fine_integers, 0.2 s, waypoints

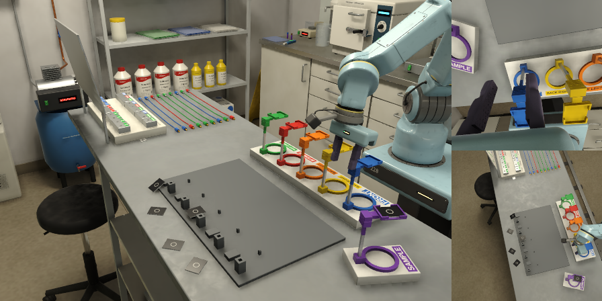R 496 80 181, 19 1 -98, 6 -100 0, 41. Base. Camera 1141 680 612, -45 -78 -44, -87 50 -1
49571,7971,18133,-31222,-951,-2988,4119,0,0,0

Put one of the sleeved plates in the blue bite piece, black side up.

55939,7286,18108,-30817,-2421,-4340,4119,-5,-1,0
